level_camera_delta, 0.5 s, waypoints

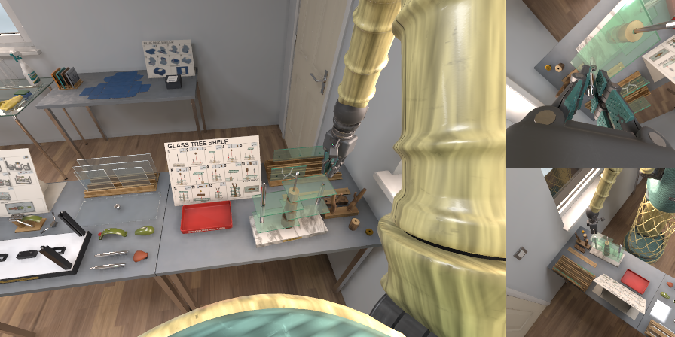R 267 561 563, 0 100 0, -68 0 73, 13. Base. Head -23 45. Camera 893, 0 71 71, 100 0 0

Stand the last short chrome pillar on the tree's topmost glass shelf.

R494530503500500501487 B500500500 E501500
